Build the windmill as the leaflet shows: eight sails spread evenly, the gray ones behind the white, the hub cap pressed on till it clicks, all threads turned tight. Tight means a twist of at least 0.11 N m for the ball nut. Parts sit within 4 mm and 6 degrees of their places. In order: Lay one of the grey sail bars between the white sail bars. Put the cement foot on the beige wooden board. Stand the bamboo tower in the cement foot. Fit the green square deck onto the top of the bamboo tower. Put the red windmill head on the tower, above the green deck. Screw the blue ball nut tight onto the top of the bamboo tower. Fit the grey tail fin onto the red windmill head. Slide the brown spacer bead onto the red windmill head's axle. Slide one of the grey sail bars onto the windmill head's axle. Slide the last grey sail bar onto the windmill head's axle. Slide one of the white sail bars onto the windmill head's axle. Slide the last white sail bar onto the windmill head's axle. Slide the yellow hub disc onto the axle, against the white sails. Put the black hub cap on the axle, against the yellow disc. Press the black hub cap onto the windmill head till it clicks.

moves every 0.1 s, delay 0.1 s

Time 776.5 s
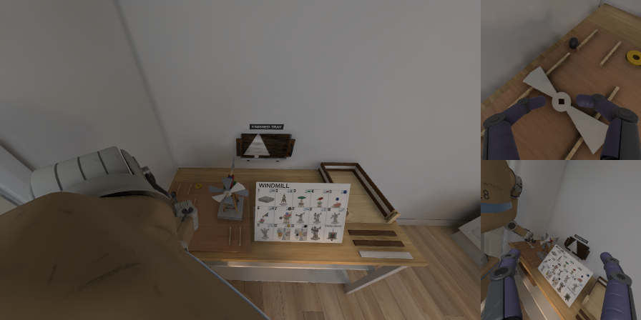C541 R613564243437507577573470562127t500426646i500574647e614565156 L417690369455576547573500569040t500529630i500472630e454611286 E548541

L499516502i500505500
L499512500i500505500
L499507499t500498500i500505500
L499502500500500499500t500498500i500505500
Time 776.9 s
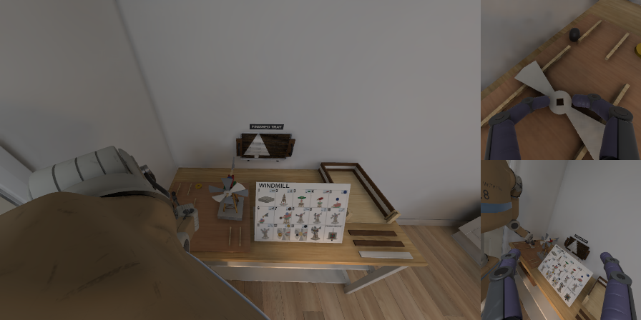C541 R613564243437507577573470562127t500426646i500574647e614565156 L417696370456576547573500569029t500524630i500478630e454611290 E548541

Lt500502500i500505500
Lt500503500i500505500
Li500505500
Li500505500
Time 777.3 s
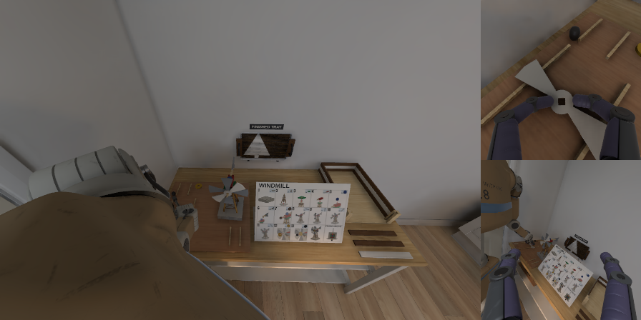C541 R613564243437507577573470562127t500426646i500574647e614565156 L417696370456577547573500569026t500526630i500484630e454611291 E548541

Li500505500
Li500505500
Li500505500
Li500505500
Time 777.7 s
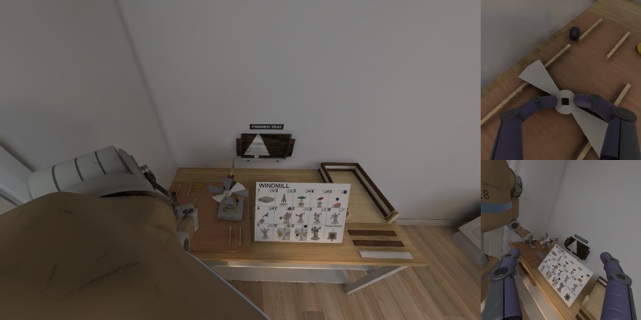C541 R613564243437507577573470562127t500426646i500574647e614565156 L417696370456577547573500568021t500526630i500489631e454611291 E548541

L499498499i500505500
L500489499t500493498i500504497
L499479500t500492498i500504497
L499473500499501501500t500489498i500507496
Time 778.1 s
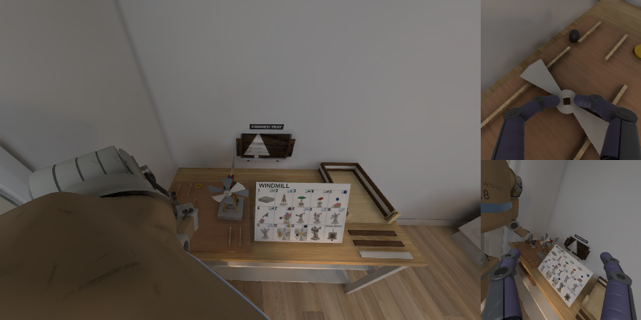C541 R613564243437507577573470562127t500426646i500574647e614565156 L418692370456577547573500568019t500525630i500489631e455611287 E548541

L499472499498503502500i500510495
L500478498496510505500t500491497i500512493
L500485497493517509500i500513492e484499487
L501489495490522511500
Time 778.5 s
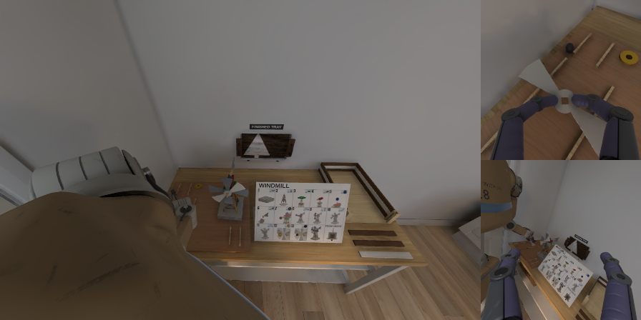C541 R613564243437507577573470562127t500426646i500574647e614565156 L418683369457576548579507561019t500524632i500488632e453611283 E548541

L502489493490523512500
L504488491490525513500
L505488489491525513500t500490495i500515491
L507488487491526512500t500489494i500517489
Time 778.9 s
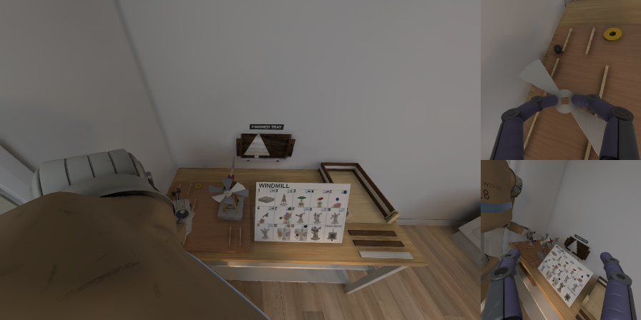C541 R613564243437507577573470562127t500426646i500574647e614565156 L420678366460576552592532524019t500524632i500488632e443609274 E548541

L508489485492526512500t500488494
L509489484493525513500i500518488
L510489483493526513500e476489481
L512489483494525513500t500487493i500520487e477488482
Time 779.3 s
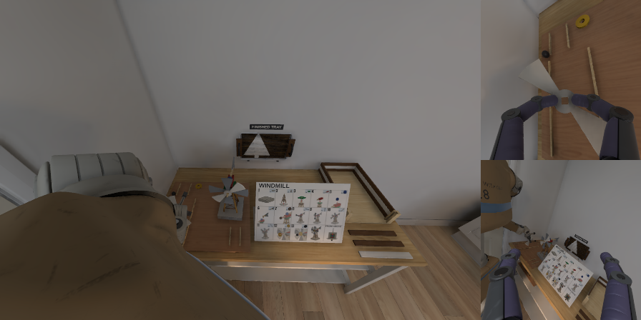C541 R613564243437507577573470562127t500426646i500574647e614565157 L424673359466575557586549486019t500524632i500488632e435605265 E548541

L513488482495526513500i500518488
L515488482495526513500t500486492i500520486
L516489481496526514500t500485492i500521485
L518489482497525514500
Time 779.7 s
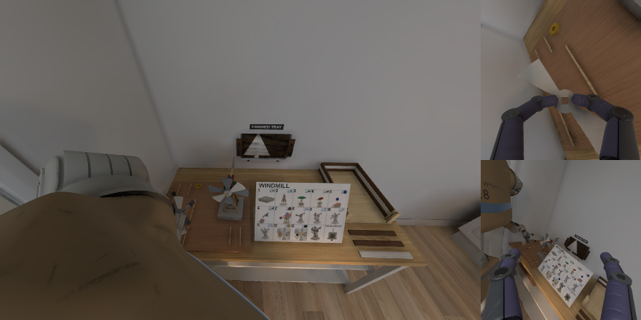C541 R613564243437507577573470562127t500426646i500574647e614565157 L431668352474573563563562454019t500524632i500488632e427600258 E548541

L519488482497526514500t500486492i500520486
L519488484498525514500t500485491i500521485
L521489484499525515500
L522489484500525515500t500487492i500519487
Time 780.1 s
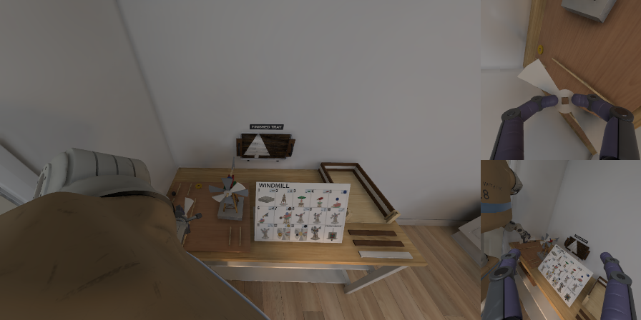C541 R613564243437507577573470562127t500426646i500574647e614565157 L439664346482571568533569436019t500524632i500488632e423596254 E548541

L523488485500525516500t500490495i500514492
L523488487500525516500t500489494i500516490
L524488489501524516500t500488494i500517489
L525487491502524517500t500487493i500519488
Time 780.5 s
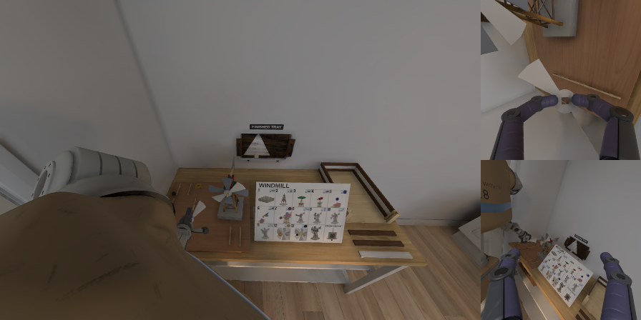C541 R613564243437507577573470562127t500426646i500574647e614565157 L451659339492568573487572432019t500524632i500488632e421592249 E548541

L525487492503524517500t500486492i500520486
L526488494503524518500t500485491i500521485
L526488496503523518500
L526488498504523518500
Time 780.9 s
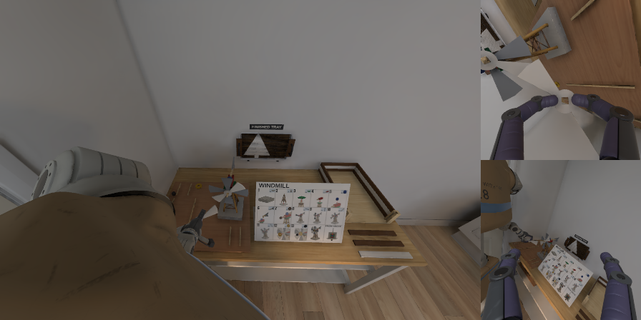C541 R613564243437507577573470562127t500426646i500574647e614565157 L461654337500564577452567444019t500524632i500488632e422592247 E548541

L525488500504522519500
L525488503504522520500
L525489506504521520500
L524489508505521520500
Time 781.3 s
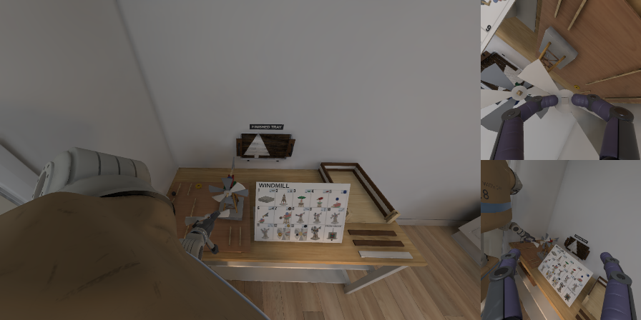C541 R613564243437507577573470562127t500426646i500574647e614565157 L473649338508561579418549471019t500524632i500488632e426595249 E548541

L522490510505521521500
L519491512504520522500e509512515
L516493515504519522500e510513517
L513494516503517521500e511512516
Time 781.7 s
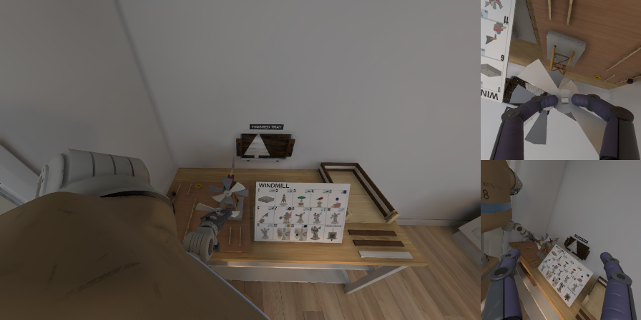C541 R613564243437507577573470562127t500426646i500574647e614565157 L481645342512559580403525496019t500524632i500488632e429598252 E548541

L508496515502515519500
L505497515501510514500
L502499515500505508500t500487492i500518488
L501499517500502503500t500490495i500513492
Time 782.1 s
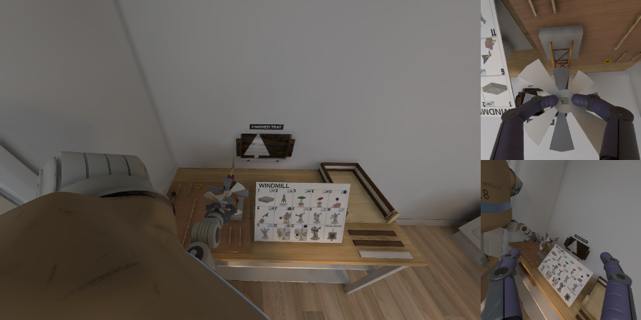C541 R613564243437507577573470562127t500426646i500574647e614565157 L485644349512560579401501515019t500524632i500488632e433603260 E548541

L501499517t500492495i500512493
L500499511
L499499504
hold
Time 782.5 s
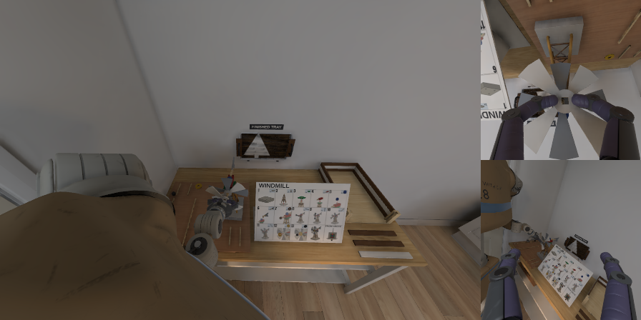C541 R613564243437507577573470562127t500426646i500574647e614565157 L486644353512560579401500515019t500524631i500488632e434605263 E548541

hold
hold
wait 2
L501499501499500500500
L504498502498500500500
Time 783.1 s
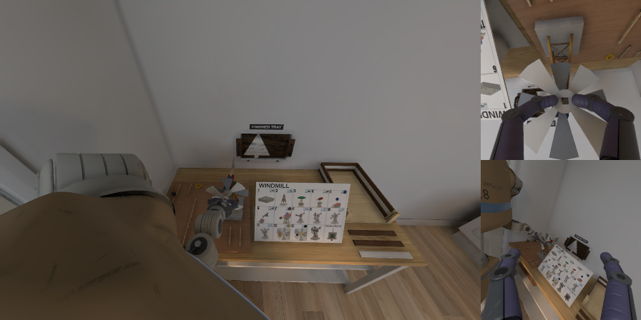C541 R613564243437507577573470562127t500426646i500574647e614565157 L486644354512560579401500516019t500524631i500488632e435605264 E548541

L504498505498499500500
L502499507
L500499509499500500500
L500499509
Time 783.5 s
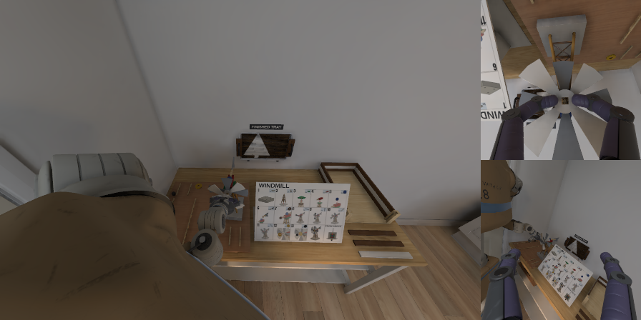C541 R613564243437507577573470562127t500426646i500574647e613565157 L488644356512562578401500515019t500524631i500488632e437607266 E548541

L500499507
L500499504
L499499502
L497499502
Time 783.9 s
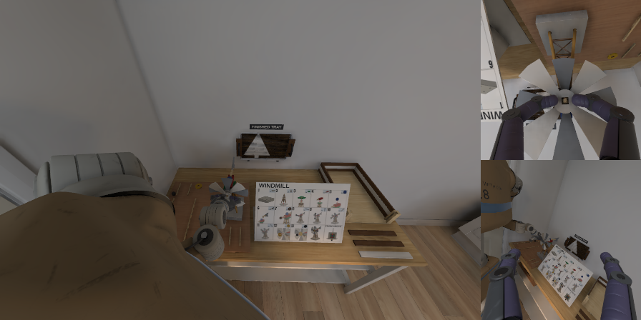C541 R613564243437507577573470562127t500426646i500574647e614565157 L489644358512562577401500515019t500524631i500488632e438607268 E548541

L497499502
L499499503
L500499504
L500499505
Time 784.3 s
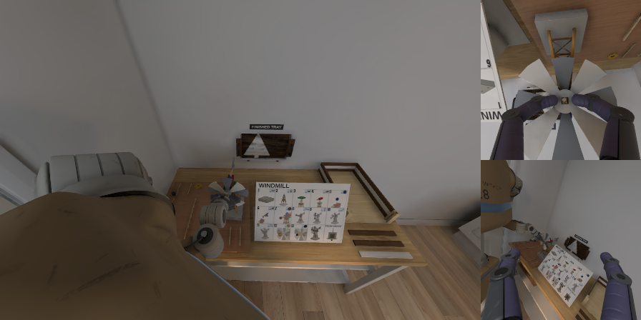C541 R613564243437507577573470562127t500426646i500574647e614565157 L488644359512562577401500515019t500524631i500488632e438607269 E548541

hold
hold
L498500500
hold
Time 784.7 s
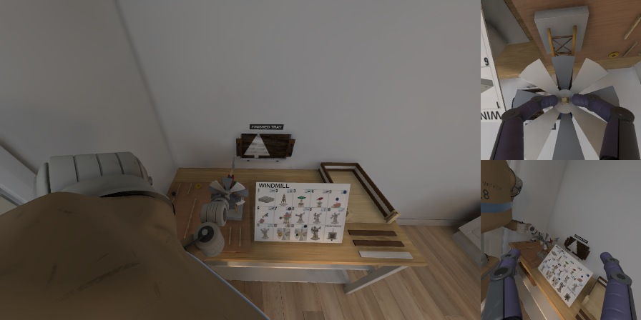C541 R613564243437507577573470562127t500426646i500574647e614565157 L489644360512562577401500515019t500524631i500488632e438608269 E548541

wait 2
L499499500t500496498i500506496
Lt500500501i500501500
Lt500502500i500498500
Lt500505500i500495500
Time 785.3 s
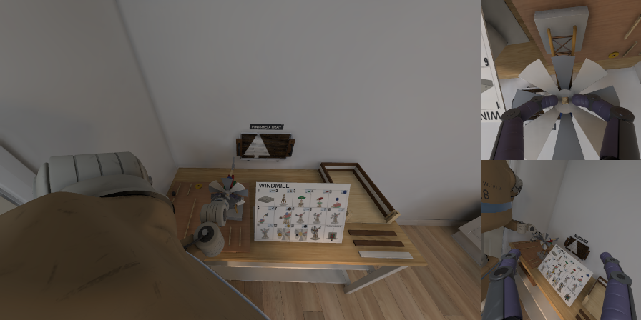C541 R613564243437507577573470562127t500426646i500574647e614565157 L489644360512562577401500515019t500524632i500489632e438608269 E548541

Lt500509499i500485499
Lt500503499i500487499
Lt500497499i500491499
hold
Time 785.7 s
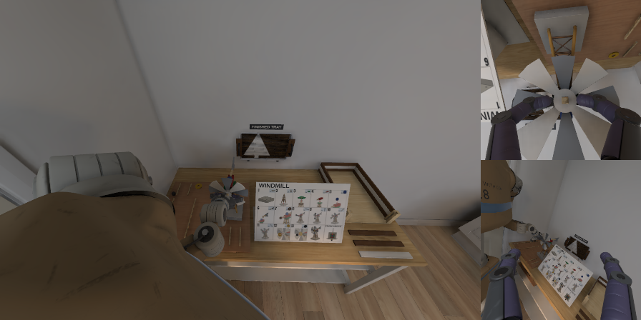C541 R613564243437507577573470562127t500426646i500574647e614565157 L489644360512562577401500515037t500529631i500476631e438608269 E548541

hold
hold
hold
hold
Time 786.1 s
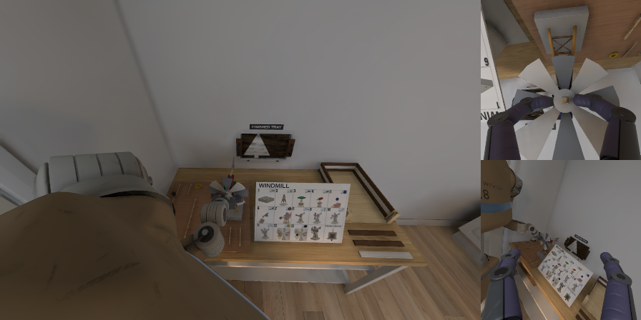C541 R613564243437507577573470562127t500426646i500574647e614565157 L489644360512562577401500515035t500526630i500475631e438608269 E548541

hold
hold
Li500501500
hold
